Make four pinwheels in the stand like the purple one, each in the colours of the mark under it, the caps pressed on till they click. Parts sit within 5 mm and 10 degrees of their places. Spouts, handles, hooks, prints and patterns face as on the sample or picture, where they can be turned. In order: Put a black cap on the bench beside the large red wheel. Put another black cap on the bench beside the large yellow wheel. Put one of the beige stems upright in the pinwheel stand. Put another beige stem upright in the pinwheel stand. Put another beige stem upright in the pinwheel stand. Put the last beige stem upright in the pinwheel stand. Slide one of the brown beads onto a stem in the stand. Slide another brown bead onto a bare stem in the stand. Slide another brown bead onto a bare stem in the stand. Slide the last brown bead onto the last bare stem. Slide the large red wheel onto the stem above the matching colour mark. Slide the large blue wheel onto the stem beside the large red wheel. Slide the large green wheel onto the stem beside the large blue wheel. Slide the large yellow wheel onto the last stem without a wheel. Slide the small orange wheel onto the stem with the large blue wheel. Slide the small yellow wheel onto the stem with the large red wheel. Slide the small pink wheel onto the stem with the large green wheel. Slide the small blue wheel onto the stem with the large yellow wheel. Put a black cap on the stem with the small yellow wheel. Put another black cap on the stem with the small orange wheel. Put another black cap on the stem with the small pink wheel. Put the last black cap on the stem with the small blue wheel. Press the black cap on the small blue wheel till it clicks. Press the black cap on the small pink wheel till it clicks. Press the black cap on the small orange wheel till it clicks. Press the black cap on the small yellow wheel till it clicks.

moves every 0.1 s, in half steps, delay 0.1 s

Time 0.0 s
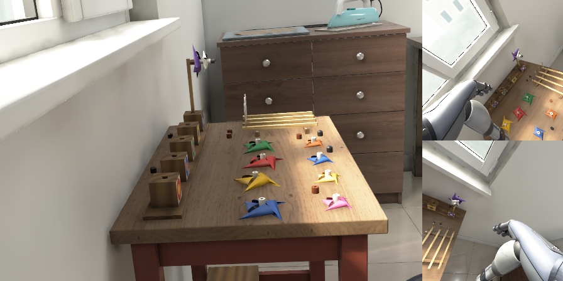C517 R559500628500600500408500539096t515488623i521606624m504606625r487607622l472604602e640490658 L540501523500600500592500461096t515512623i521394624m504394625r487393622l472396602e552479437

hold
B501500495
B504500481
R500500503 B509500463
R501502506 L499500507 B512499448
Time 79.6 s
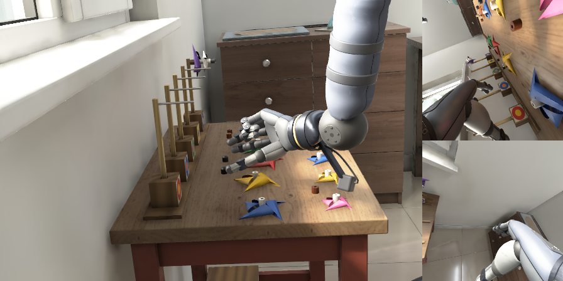C517 R596492651500600500424500565096t515488623i521606624m504606625r487607622l472604602e682483656 L506574472406533510491504400096t515512623i523395624m506396625r490460566l479460560e558479427

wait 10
L502500501501500498500t500498501i501501501m500501500
L510500503504496493500t500487501i501513501m500510500
L520498504506490484500t500484501i500516501m500512500
L527498504506486477500t500487501i500512500m500512500
L529498506507486472500i500510499m500512500
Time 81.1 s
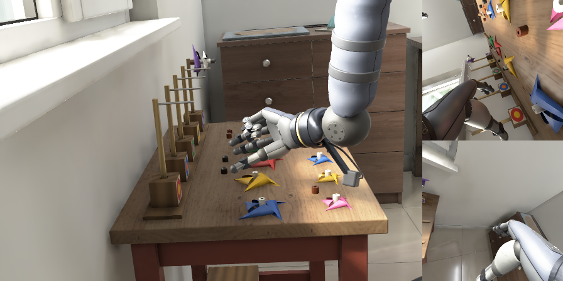C517 R596492651500600500424500565096t515488623i521606624m504606625r487607622l472604602e682483656 L508574472408538507495506400084t515503624i524406626m506402625r490460566l479460560e558478427

L533500507510484469500i500512500m500512500
L535500505510482469500t499500498i500512500m500512500
L535500505508482468500t500494499i500512500m500512500
L533500507510482466500t500491499i500512500m500512500
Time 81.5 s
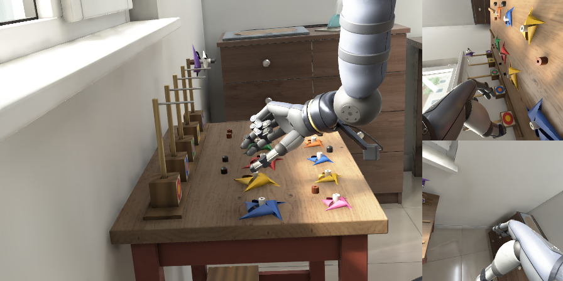C517 R596492651500600500424500565096t515488623i521606624m504606625r487607622l472604602e682483656 L514575473417555500507512401064t515496625i524418625m506415625r490460566l479460560e559472426

L533502507511482468500t500490500i500512500m500512500
L533502507511482468500t500489500i500505500m500512500
L533502504510482466500t500489500i500505500m500505500e511480493
L532502505510482466500t500489500m500504500
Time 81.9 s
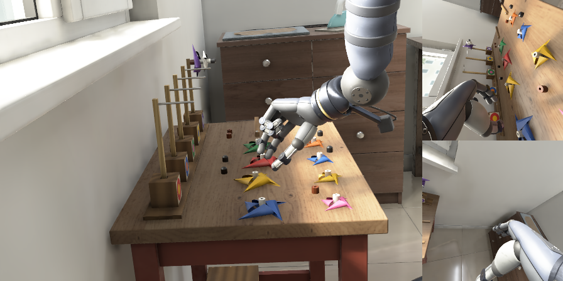C517 R596492651500600500424500565096t515488623i521606624m504606625r487607622l472604602e682483656 L524576474436576494527515405037t515485625i524433625m506431625r490460566l479461560e560467425

L530502504510482469500i500501500m500501500
L533504504510484469500t501486497i499508498m500509497r500500499l500500499
L532506505510484466500t500497500i500501500m500501500r500499500l500501500
L530508504510482466500t501488497i499506499m500505498r500500499l500500499
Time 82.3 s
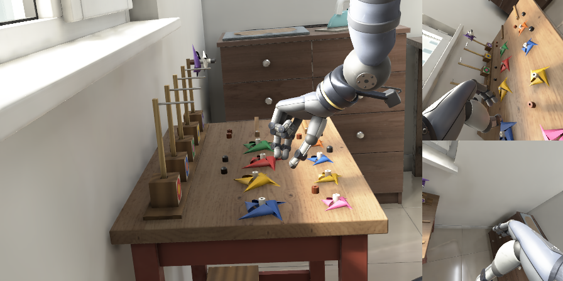C517 R596492651500600500424500565096t515488623i521606624m504606625r487607622l472604602e682483656 L532577475457590493543513411021t515473624i524436625m506436625r490460566l479460560e562463424

L529508503510482466500t502476491i498510496m500510496r500500497l500500497
L529510503510482469500t499502501i500497501m500497501r500500501l500500501
L526512503509482471500l500500501
L523514503509484471500r500500502
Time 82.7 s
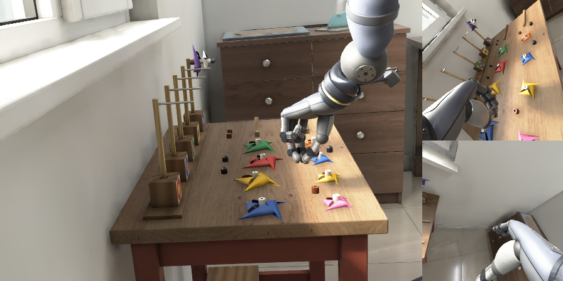C517 R596492651500600500424500565096t515488623i521606624m504606625r487607622l472604602e682483656 L538579476479598495555508417000t517456620i522445623m506444622r490460564l479461558e563461424

L514518501508488478500m500497501
L506518499503494487500
L501512498501498493500
hold
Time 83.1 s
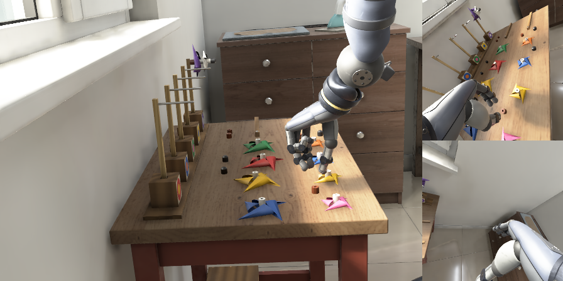C517 R596492651500600500424500565096t515488623i521606624m504606625r487607622l472604602e682483656 L543583477499600500565501424020t515470625i523436626m506436625r490460566l479461559e562463424

hold
hold
L500514500
L500528500
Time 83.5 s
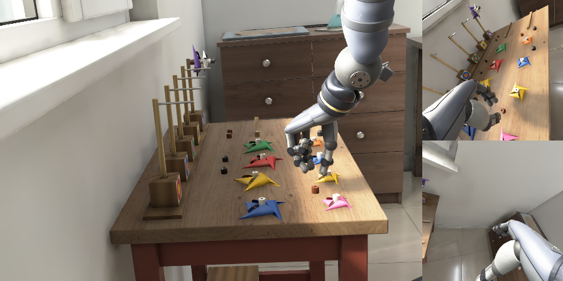C517 R596492651500600500424500565096t515488623i521606624m504606625r487607622l472604602e682483656 L543584477500600500565500424020t515471625i523436626m506435625r490460566l479461559e562464424

L500536500
L500534500
L500530500
L500522500
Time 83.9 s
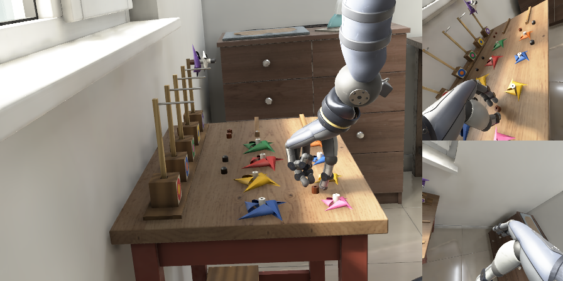C517 R596492651500600500424500565096t515488623i521606624m504606625r487607622l472604602e682483656 L543591477500600500565500424020t515471625i523436626m506435625r490460566l479461559e560470425

hold
L500502500
hold
Lt500494500i500506500m500505500
hold
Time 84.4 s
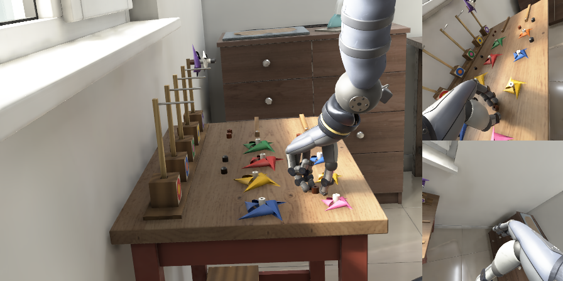C517 R596492651500600500424500565096t515488623i521606624m504606625r487607622l472604602e682483656 L543593477500600500565500424020t515471625i523436626m506436625r490460566l479461559e559473426

Lt500494500i500507500m500505500
Lt500494500i500507500m500505500
Lt500494500i500507500m500505500
Lt500498500i500507499m500505500
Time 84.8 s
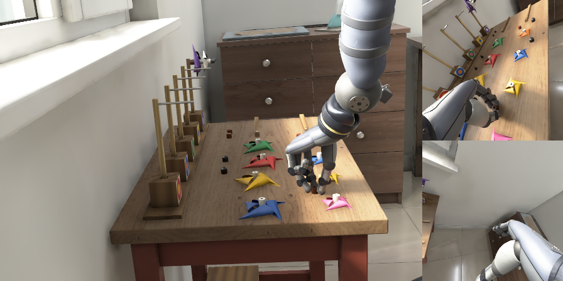C517 R596492651500600500424500565096t515488623i521606624m504606625r487607622l472604602e682483656 L543593477500600500565500424007t515465625i524443627m506442626r490460566l479461559e559472425

Lt501495498i499504498m500501499
Lt501493497i499504498m500502498r500500497l500500498
Li499503498
Lr500500497l501500497
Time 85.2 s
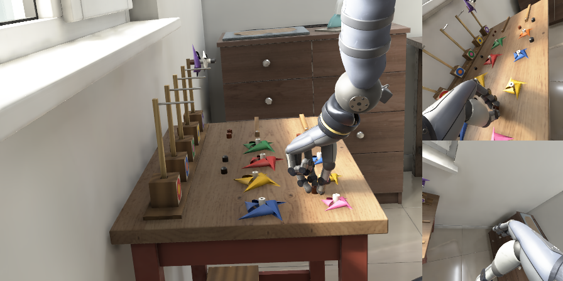C517 R596492651500600500424500565096t515488623i521606624m504606625r487607622l472604602e682483656 L543593477500600500565500424005t515464625i524445626m506443625r490460565l479461559e559472425

Lr500500497
Ll501499498
hold
L503490500501500506500r500499498l500499498
L503470500500500516500
